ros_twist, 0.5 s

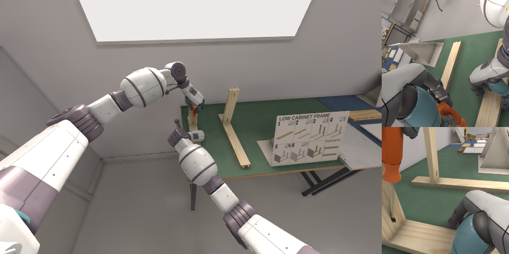R 722 -5 820, 53 9 -84, 15 -99 -1, 34, tips 21 20 153, 21 94 154, 9 56 79. L 776 6 1026, 36 0 -93, 39 91 15, 10, tips 26 -44 152, 34 -79 155, 8 -69 152. Base. Head 2 46. Camera 122 3 1539, 70 3 -72, 4 -100 0

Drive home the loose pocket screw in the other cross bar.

right_twist: {linear: {x: 0.000, y: 0.000, z: 0.000}, angular: {x: 0.00, y: 0.00, z: 0.00}}
right_gripper: {position: 0.019}
right_thumb: {thumb_x: 0.000, thumb_y: 0.000, thumb_z: 0.000}
right_index: {index_x: 0.000, index_y: 0.000, index_z: 0.000}
right_middle: {middle_x: 0.000, middle_y: 0.000, middle_z: 0.000}
left_twist: {linear: {x: 0.001, y: -0.007, z: -0.001}, angular: {x: 0.48, y: 0.07, z: -1.40}}
left_gripper: {position: 0.000}
left_thumb: {thumb_x: 0.000, thumb_y: 0.000, thumb_z: 0.000}
left_index: {index_x: 0.000, index_y: 0.003, index_z: 0.000}
left_middle: {middle_x: 0.000, middle_y: 0.000, middle_z: 0.000}
cmd_vel: {linear: {x: 0.000, y: 0.000}, angular: {z: 0.000}}
head: {pan: 0.00, tilt: 0.00}
